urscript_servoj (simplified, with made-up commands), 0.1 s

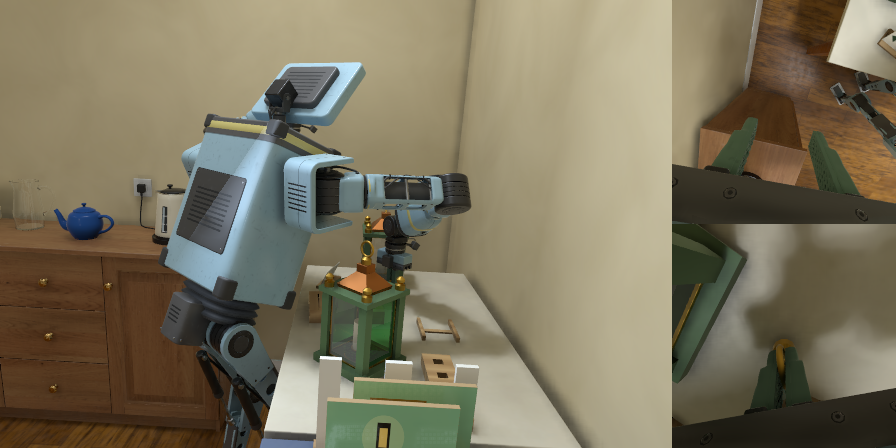R joints 114 38 -122 111 81 -61 74, 429 -187 46, 0 0 -100, 1 -100 0, 5. L joints 135 62 -89 93 -77 111 -11, 469 401 390, 0 0 -100, -70 -72 0, 55. Torso joints 450. Base. Camera -795 -1133 622, 69 69 -24, 71 -70 5
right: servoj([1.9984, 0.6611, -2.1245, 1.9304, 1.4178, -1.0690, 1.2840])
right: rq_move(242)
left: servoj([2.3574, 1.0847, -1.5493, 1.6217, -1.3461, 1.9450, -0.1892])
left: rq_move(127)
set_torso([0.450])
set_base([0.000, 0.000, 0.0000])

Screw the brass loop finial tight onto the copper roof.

right: servoj([2.0884, 0.6878, -2.0961, 1.9835, 1.5009, -1.1291, 1.2686])
right: rq_move(254)
set_base([0.000, 0.000, -0.0001])
